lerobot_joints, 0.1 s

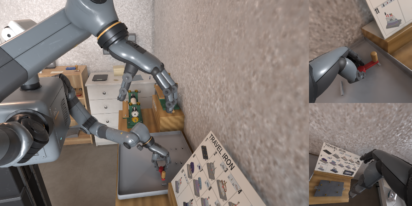R joints 38 121 11 120 110 -97 62, 413 -331 589, 0 0 -100, 91 -42 0, 96, tips 17 -13 122, 29 106 123, 6 107 125, -18 107 121. L joints 17 15 -44 102 6 -67 47, 540 -25 53, -3 -21 -98, -98 18 -1, 17, tips 16 -30 123, 25 -63 125, 6 -64 124, -13 -41 57. Torso joints 756. Base. Camera 344 -728 775, 20 88 -44, 98 -22 1
{"right_j1.pos": 38.2, "right_j2.pos": 121.3, "right_j3.pos": 11.0, "right_j4.pos": 119.8, "right_j5.pos": 110.3, "right_j6.pos": -96.9, "right_j7.pos": 61.9, "right_grip.pos": 100, "right_thumb_x.pos": 16.8, "right_thumb_y.pos": -12.7, "right_thumb_z.pos": 121.9, "right_index_x.pos": 29.1, "right_index_y.pos": 106.0, "right_index_z.pos": 123.5, "right_middle_x.pos": 5.6, "right_middle_y.pos": 107.0, "right_middle_z.pos": 124.6, "right_ring_x.pos": -18.0, "right_ring_y.pos": 106.8, "right_ring_z.pos": 121.1, "left_j1.pos": 17.4, "left_j2.pos": 14.8, "left_j3.pos": -43.9, "left_j4.pos": 101.7, "left_j5.pos": 5.7, "left_j6.pos": -66.8, "left_j7.pos": 47.2, "left_grip.pos": 17, "left_thumb_x.pos": 15.7, "left_thumb_y.pos": -30.1, "left_thumb_z.pos": 122.9, "left_index_x.pos": 24.9, "left_index_y.pos": -62.8, "left_index_z.pos": 124.8, "left_middle_x.pos": 5.6, "left_middle_y.pos": -63.6, "left_middle_z.pos": 124.3, "left_ring_x.pos": -13.4, "left_ring_y.pos": -41.4, "left_ring_z.pos": 57.4, "t1.pos": 756.1, "forward.pos": 0.0, "left.pos": 0.0, "turn_left.pos": 0.0}

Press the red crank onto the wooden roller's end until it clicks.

{"right_j1.pos": 38.1, "right_j2.pos": 121.4, "right_j3.pos": 11.1, "right_j4.pos": 119.9, "right_j5.pos": 110.4, "right_j6.pos": -96.9, "right_j7.pos": 61.9, "right_grip.pos": 100, "right_thumb_x.pos": 16.8, "right_thumb_y.pos": -12.7, "right_thumb_z.pos": 121.9, "right_index_x.pos": 29.1, "right_index_y.pos": 105.9, "right_index_z.pos": 123.5, "right_middle_x.pos": 5.6, "right_middle_y.pos": 107.0, "right_middle_z.pos": 124.6, "right_ring_x.pos": -18.0, "right_ring_y.pos": 106.8, "right_ring_z.pos": 121.1, "left_j1.pos": 15.9, "left_j2.pos": 18.8, "left_j3.pos": -45.0, "left_j4.pos": 107.5, "left_j5.pos": -0.5, "left_j6.pos": -72.8, "left_j7.pos": 46.6, "left_grip.pos": 2, "left_thumb_x.pos": 22.2, "left_thumb_y.pos": -63.6, "left_thumb_z.pos": 107.9, "left_index_x.pos": 23.4, "left_index_y.pos": -43.8, "left_index_z.pos": 117.3, "left_middle_x.pos": 5.6, "left_middle_y.pos": -46.6, "left_middle_z.pos": 115.8, "left_ring_x.pos": -13.3, "left_ring_y.pos": -41.9, "left_ring_z.pos": 56.8, "t1.pos": 756.1, "forward.pos": 0.0, "left.pos": 0.0, "turn_left.pos": 0.0}
